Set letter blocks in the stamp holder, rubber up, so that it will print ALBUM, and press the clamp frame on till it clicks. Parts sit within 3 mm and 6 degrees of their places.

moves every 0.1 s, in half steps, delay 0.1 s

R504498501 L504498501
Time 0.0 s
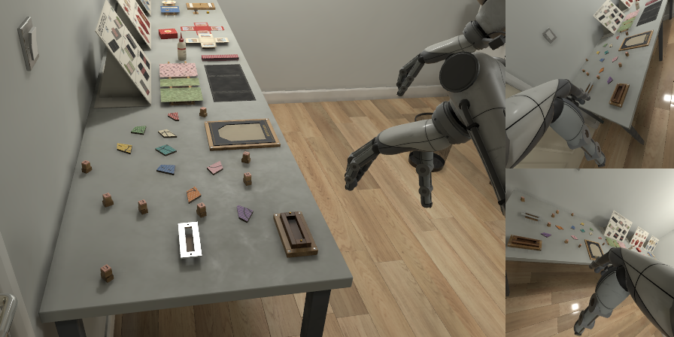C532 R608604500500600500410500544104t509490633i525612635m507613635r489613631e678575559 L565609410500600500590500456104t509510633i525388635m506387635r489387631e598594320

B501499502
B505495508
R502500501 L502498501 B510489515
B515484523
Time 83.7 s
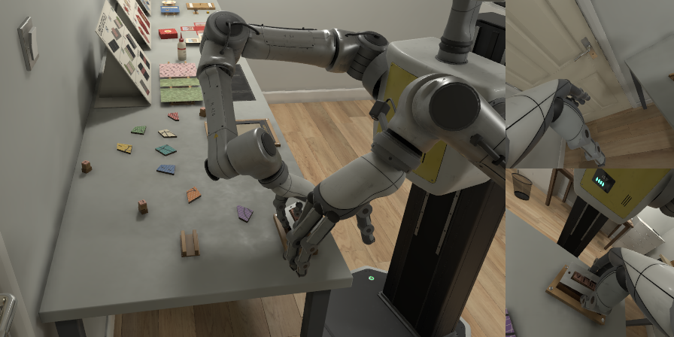C532 R533665453500600501598500519026t515529633i525573635m507571634r489547560e489583520 L535609373500600500590500543104t509510633i525388635m506387635r489387631e625594343

Rt500510498m500497500
Rt500510498
R500510504t501511498i500494500
Rt501511497
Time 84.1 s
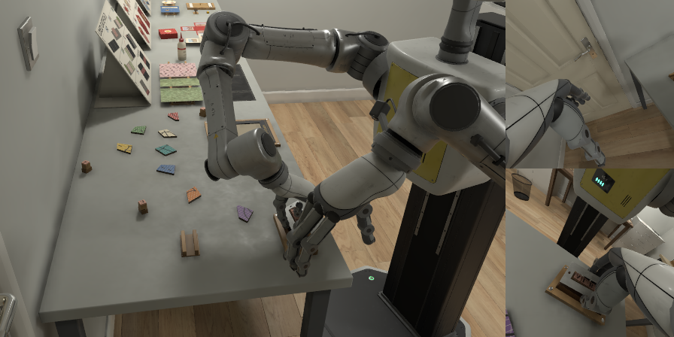C532 R533665453500600501598500519026t515529634i525572635m507569634r489547560e489583520 L535609373500600500590500543104t509510633i525388635m506387635r489387631e625594343

Rt501510498
R499506504499500502500t500507499i500496500m500499500
R499504504t500505499i500498499m499500500r500500501
R501502503t500503499r500499502
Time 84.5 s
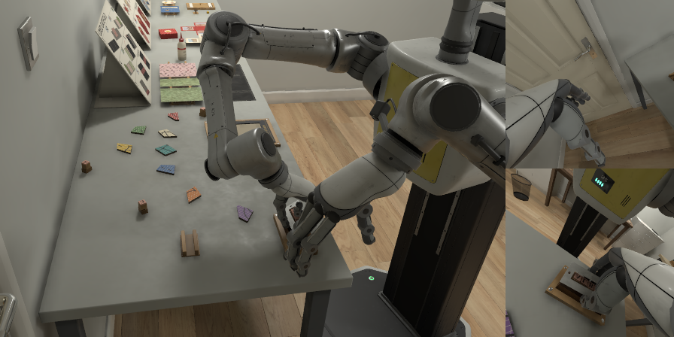C532 R533665453500600501598499519026t515529634i525571635m507570635r489547560e489583520 L535609373500600500590500543104t509510633i525388635m506387635r489387631e625594343

R501500503t500502500i500499500r500499503
R502500501t500501500i500501501m501500501r500499504
R503500499r500499504
R503500499t500499500m501501501r500499504
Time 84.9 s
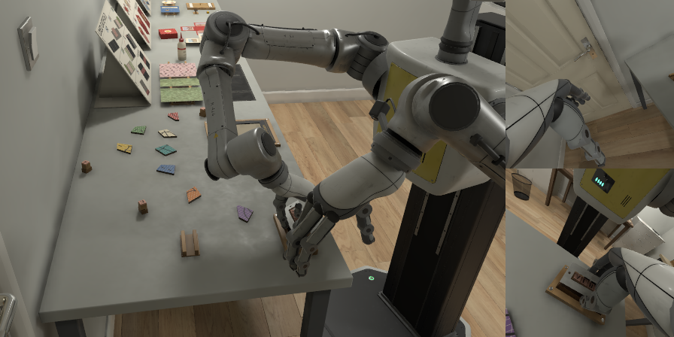C532 R533665453500600501598500519026t515528634i525571635m507570635r489545565e489583520 L535609373500600500590500543104t509510633i525388635m506387635r489387631e625594343

R503500499r500499504
Rr500499503
Rt500501500r500499502
Rr500500502
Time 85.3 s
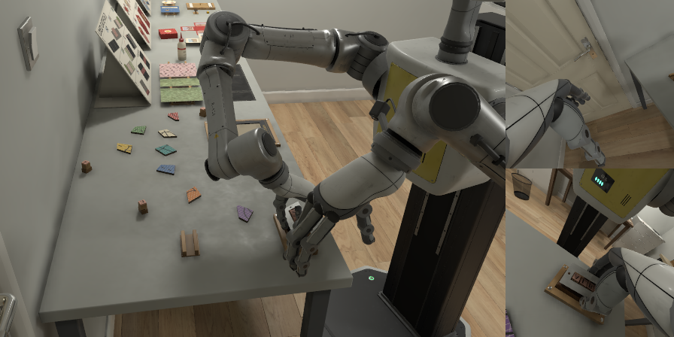C532 R533665453500600501598500519028t515526634i525571635m507570635r489544569e489583519 L535609373500600500590500543104t509510633i525388635m506387635r489387631e625594343

Rr500500501
Ri500501500r500500501
Rt500501500i500502500m500503500
Rt500499500i500505500m500506500r500500501
Rt500497500i500506500m500507500r500500501
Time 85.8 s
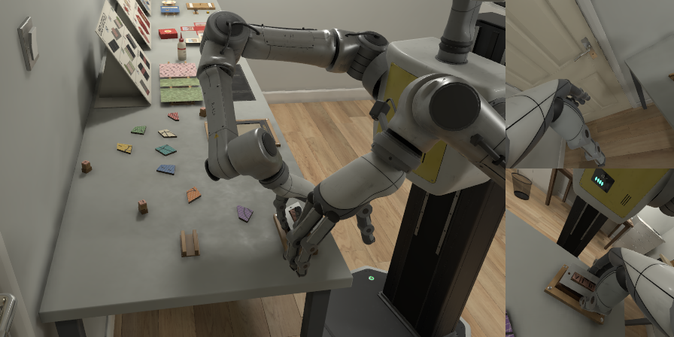C532 R533665453500600501598500519029t515526634i525572635m507571635r489544570e489583519 L535609373500600500590500543104t509510633i525388635m506387635r489387631e625594343

Ri500506501m500506501r500500501
Ri500504500m500505500
Ri500501500m500504501
R501500503
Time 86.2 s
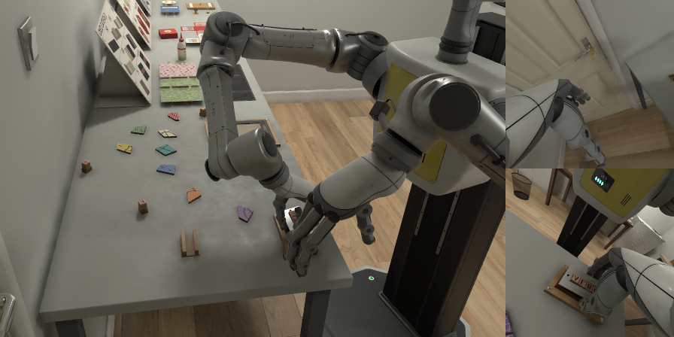C532 R533665453500600501598500519039t514523634i525578636m507578635r489544571e489583519 L535609373500600500590500543104t509510633i525388635m506387635r489387631e625594343

Rm500499500
hold
hold
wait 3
Rt500497500i500503500m500503500
